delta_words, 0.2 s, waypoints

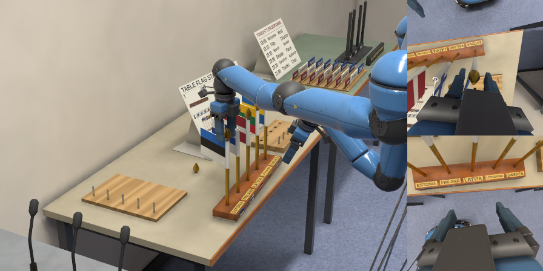R 300 912 1931, -33 90 28, 38 -15 91, 94. L 68 805 1840, 3 100 -1, -71 1 -70, 44. Base. Camera 1865, 0 40 92, 100 1 0

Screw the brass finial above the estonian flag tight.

R right 0 L right 1 near 1 open 1 B500500500
